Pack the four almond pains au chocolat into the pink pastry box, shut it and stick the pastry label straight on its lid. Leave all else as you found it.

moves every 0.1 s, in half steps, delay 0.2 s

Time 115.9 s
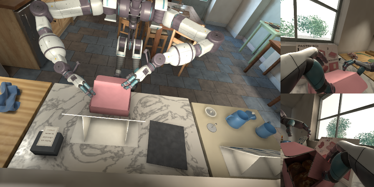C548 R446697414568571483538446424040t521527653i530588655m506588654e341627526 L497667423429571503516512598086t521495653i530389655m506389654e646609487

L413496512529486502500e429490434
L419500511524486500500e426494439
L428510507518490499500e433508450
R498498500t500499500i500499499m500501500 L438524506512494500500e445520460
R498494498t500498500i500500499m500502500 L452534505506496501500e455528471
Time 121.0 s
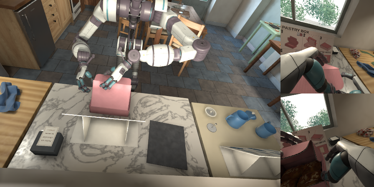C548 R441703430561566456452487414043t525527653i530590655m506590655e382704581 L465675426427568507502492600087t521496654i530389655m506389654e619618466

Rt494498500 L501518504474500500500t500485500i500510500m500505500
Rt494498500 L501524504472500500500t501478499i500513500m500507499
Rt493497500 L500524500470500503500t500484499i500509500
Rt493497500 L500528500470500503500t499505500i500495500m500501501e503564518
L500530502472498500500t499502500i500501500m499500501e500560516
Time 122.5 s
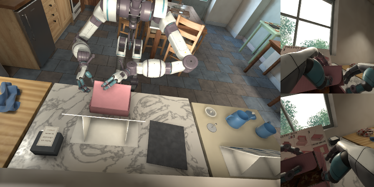C548 R441703430561566456451487414043t523527653i530590655m506590655e382704581 L465691428426555462502559581035t523467652i530417653m506408653e619658479

R500512498t490494500 L501526504502498500500m500498500e497512505
L500524502510498500500t499500500i500499500m500499500
L500518500516500500500
L500516500522500499500m500499500
Rt490493500 L500512498520500499500
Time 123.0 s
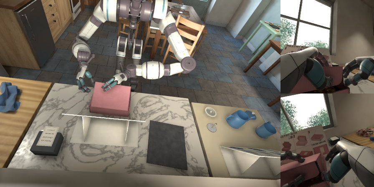C548 R441703430561566456451487414043t522527653i530590655m506590655e382704581 L466697430426556462501558582043t524472652i530414653m506403653e619661480

L500510498514500500500t500494499m499503500
Rt489493500 Lt500493499e499490492
Lt500492499m499505500
Rt489493499 Lt498498500i499497501m499500501
Lt498496500i499499501m499501501
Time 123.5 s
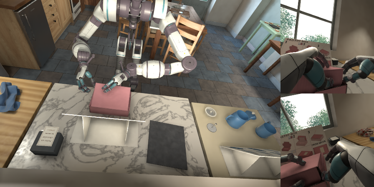C548 R441703430561566456451487414043t522527653i530590655m506590655e382704581 L466699432426559469502549587047t524474653i530414653m506400654e619658479

Rt489492499 Lt498495500
L499504494504498497500t498501500i500495501m500498500
L499502496508498497500t498512501i500484501m500493500
Rt488492500 L498500498509498495500t499519500i500478500m500490500
L498500500511498492500t499518500i500482500
L496498503513498492500
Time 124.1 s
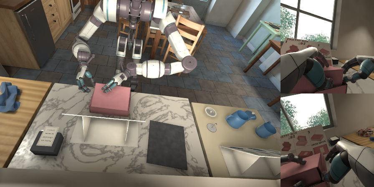C548 R441703430561566456451487414044t522526653i530590655m506590655e382704581 L466699431427562470502546589062t522482654i530403655m506396655e619656477

L497494505515496492500t500504500
L497494507515496492500
L497496505515496492500t500499500e486464476
L496498503515498490500
R500512500t494497501i500497500m500498500 L497498505515498490500
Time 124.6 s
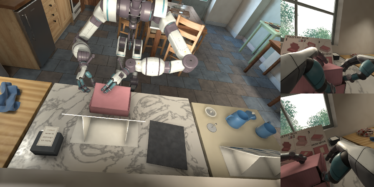C548 R441703430561566456451487414044t522526653i530590655m506590655e382704581 L465698433433570476502534594086t522496654i530389655m506388655e616649472

R496504501t498503500i500494500m500495500 L497504507513498492500m499503500
R492494499t499507500i500494500 L499510506509498495500
R482478501t499505500i500494500m500495500 L499518506m499505500
R468464505t501505500i500495500m500495500 L499522508
R450464514t501504500m500495500e446454517 L501522508m499506500
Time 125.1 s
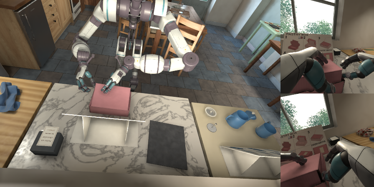C548 R440702430560566456451487414035t520530653i530584655m506586655e380703581 L465699435438576482502525597087t521495653i530389655m506386655e614646469

R431470515498500502500t501504499i500497499m500499499 L501522506
R429482501495498505500t501511498i500493498m500497499 L499522504m500505499
R438494479491496509500t500502500i500501500m500499500 L499518504
R454504451484496515500t500503500i500498500m500498500 L500512502e498500500
R467512428481496519500t499496501i500504501m500500501 L502510500
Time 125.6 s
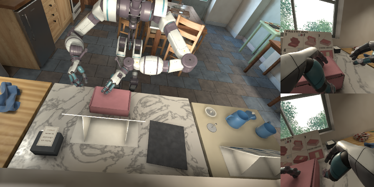C548 R425694431559567454453483414020t522539652i530577654m506581654e367691584 L465704436438576482502525597084t521495653i530389655m506390654e613650471

R475516417477496524500
R478518412477496524500 Lm499501501
R478518412477496524500t500499500 Lm499500501
R478516412475494524500
R478518412475494524500 Lm499499500
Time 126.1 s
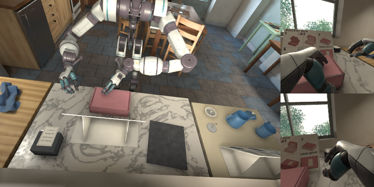C548 R416697410548568444462459417024t521536653i530580655m506580655e367692569 L465706436438576482502525597084t521495653i530389655m506392654e613649471

R478518412475496524500 Lm499498500
R478518412475496524500
R478518412477496524500 Lm500498500
R478518412477496524500 Lm500498500
R480520412475494524500 Lm500498500
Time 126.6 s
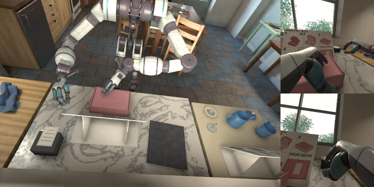C548 R409701386536564432479434427024t521536653i530580655m506580655e369692551 L465705436438576482502525597084t521495653i530389655m505391654e613649471

R481520416477494524500
R482516424481496521500
R487512443484498515500
R493508467489498510500
R498504486
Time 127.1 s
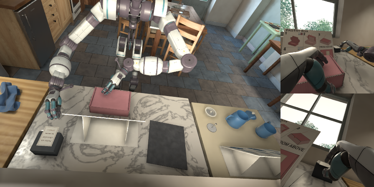C548 R402706364527556421497419442024t521536653i530580655m506580655e372690532 L465706436438576482502525597085t521495653i530389655m506389654e613649471

Lm500499501
hold
hold
R501504494 L500492500t500499500m500502500
R502506488 L500480500t500496500i500503500m500506500
R505508481 L503462495502500500500t500492500i500507500m500509500
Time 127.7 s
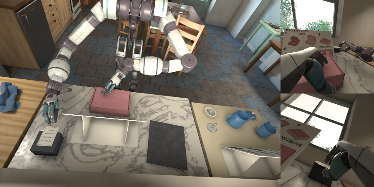C548 R402706361526554420500417444024t521536653i530580655m506580655e373689530 L465705436438576482502524597085t521495653i530389655m506388655e613649471

R505510477 L511452490504502499500t500489500i500510500m500511500e515456490
R504508475 L532456475510504500500t500490500i500510500m500511500e536434496
R502504473 L552466457518508499500t500490500i500510500m500511500
R502500475 L570472443524510498500t500491500i500510500m500511500
R501502480 L579478437526512500500t500491500i500511500m500511500e562400519
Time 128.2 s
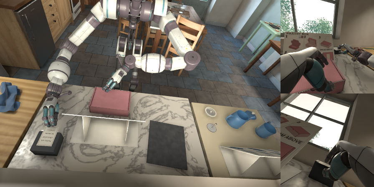C548 R402708355526554420500417444024t521536653i530580655m506580655e376689523 L470696433438577487504519598062t522483654i529400655m506402655e621636470

R500502486 L583478434528512500500t500491500i500511500m500511500e551388516
R498502490t500501500i500498500m500498500 L581478433528510500500t500490499i500511499m500511499e534380511
Rt500505500i500495500m500494500 L572480440524510500500t500490499i500511499m500512499e513380504
Ri500495500 L563482448522510499500t500490500i500511500m500506500e493378497
Ri500495500m500494500 L554484455518506499500t500491500i500505500m500505500e481388493
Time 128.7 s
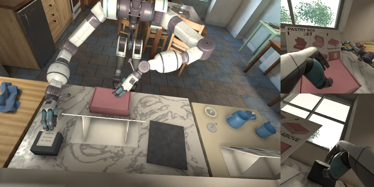C548 R403708351526554420500417444023t521536653i530579655m506579655e377688519 L490690417438578513514495599031t522469653i529417655m506419655e632608474

Rt500504500i500495500m500494500 L541488463512504500500t500492500i500504500m500503500e479420493
R500500500t500504500i500495500m500494500 L527494478508504499500t500499499i500503499e492458499
Rt500504500i500494500m500499499 L512494488t500493498i500509498m500505499
Rt500504500i500494500 Lt499500500i500501500m500501500
Rt500499500i500494500 Lt500498500i500501500m500501500
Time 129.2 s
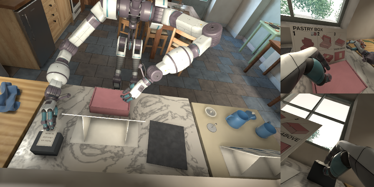C548 R402708351526554420500417444009t521543653i530571655m506572656e377688520 L501687408439575526520483597012t522459653i529426654m506427654e629591473

Rt500503499i500498499m500496499 Lt501492498i500503499m500502499
Rt501506498i500497498m500495499 Lt500501501i500498501m500498501
Rt501508498i500496498m500495499 Lt500499500i501500500m500499500
Rt501508498 Lt499504502i500496501m500497501
R500502500i499495498m500495498 Lm500499500
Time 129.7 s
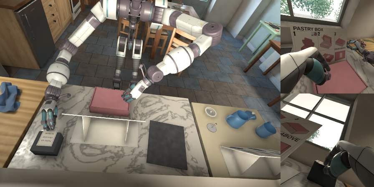C548 R403708351526554420500417444004t522546653i530567654m506572655e377688520 L501687408439575526520483597005t522454652i529429654m506428654e629591473

R500500500t500507498i499494498m500494498
R500496500t500508497i499493497 Lt500501500
R500484502t501509497
R501472504t501509497i500492497m500495498
R500458510t501509497i500492497
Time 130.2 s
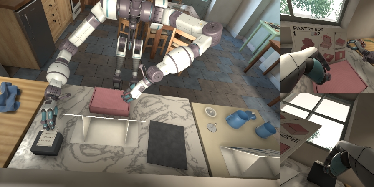C548 R403707351526554420500417444000t521548652i529566654m506570655e376687520 L502687408439575526520483597010t521457653i529427654m506427654e629591473

R500448516t501510497i500492497
R500442528500502498500t501510497i500492497m500496498
R502442540t502511496i500491496
R509454559501502496500t502512496i500490496m501495498
R514464577499504496500t502513496i499489496
